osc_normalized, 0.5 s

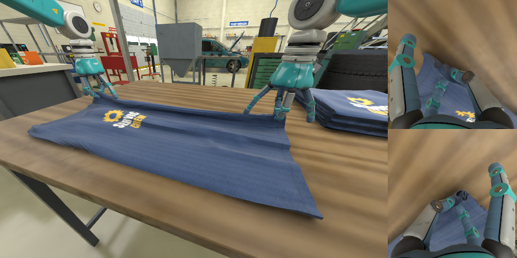R 537 -23 49, 0 0 -100, -99 -14 0, 1, tips 0 -2 124, 75 0 122, 0 13 124, -76 0 122. L 451 591 47, 0 -1 -100, 99 14 0, 0, tips 0 1 124, 75 0 122, 0 -12 123, -76 0 122. Base. Head 26 32. Camera 158 39 198, 77 37 -52, 44 -90 0

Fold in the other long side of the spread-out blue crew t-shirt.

[0.085, 0.026, -0.103, 0.000, 0.000, 0.000, 1.00, 0.000, 0.000, 0.000, 0.000, 0.000, 0.000, 0.000, 0.000, 0.000, 0.000, 0.000, 0.000, 0.088, -0.003, -0.104, 0.000, 0.000, 0.000, 1.00, 0.000, 0.000, 0.000, 0.000, 0.000, 0.000, 0.000, 0.000, 0.000, 0.000, 0.000, 0.000, 0.000, 0.000, 0.000, 0.000, 0.000]
